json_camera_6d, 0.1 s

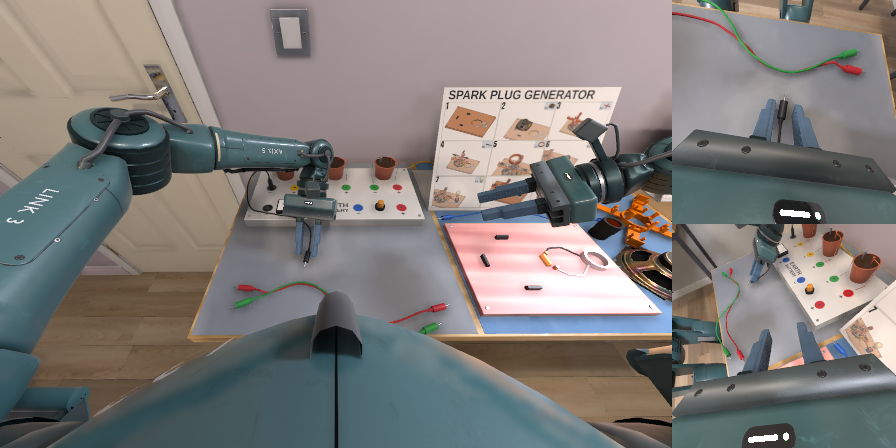R 278 -34 410, -80 20 56, 26 -73 63, 36. L -66 59 504, -11 99 11, -99 -12 11, 24. Base. Head 0 49. Camera 442, 0 -66 -75
{"right": {"position": [0.278, -0.034, 0.410], "rotation": [-0.541, -0.650, -0.533, 0.257, -0.732, 0.631], "gripper": 0.036}, "left": {"position": [-0.066, 0.059, 0.504], "rotation": [-0.122, 0.101, -0.987, -0.987, -0.118, 0.110], "gripper": 0.024}, "base": [0.000, 0.000, 0.000], "head": [0.001, 0.850]}

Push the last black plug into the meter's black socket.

{"right": {"position": [0.278, -0.034, 0.410], "rotation": [-0.541, -0.650, -0.533, 0.257, -0.732, 0.631], "gripper": 0.036}, "left": {"position": [-0.066, 0.061, 0.508], "rotation": [-0.126, 0.102, -0.987, -0.986, -0.122, 0.113], "gripper": 0.024}, "base": [0.000, 0.000, 0.000], "head": [0.001, 0.849]}
